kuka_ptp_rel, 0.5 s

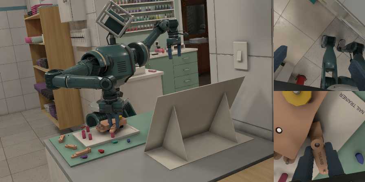R joints 59 87 -63 104 -92 86 85, 376 -469 62, 0 0 -100, 93 37 0, 21. L joints -9 120 36 124 -51 92 -133, 308 280 279, 0 0 -100, 0 -100 0, 110. Torso joints 387. Base. Camera 1290 -1471 529, -59 78 -22, 81 58 -11

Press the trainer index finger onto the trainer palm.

R: PTP_REL {A1 0.60, A2 0.16, A3 0.60, A4 0.03, A5 0.32, A6 1.13, A7 -0.06}
R: GRIP(31.5)
L: PTP_REL {A1 -0.09, A2 0.11, A3 0.05, A4 -0.04, A5 0.03, A6 -0.06, A7 0.01}
